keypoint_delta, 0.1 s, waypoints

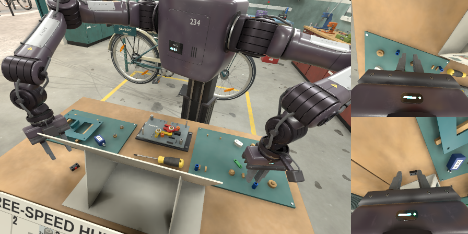R -366 493 394, 21 96 -18, 66 0 75, 41. L 280 453 300, 0 100 0, -100 0 -1, 18. Base. Camera 548, 5 61 79, 100 -8 0

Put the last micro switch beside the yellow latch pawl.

R520517493498500502498500502 L500500500500500500500500500 B499499500
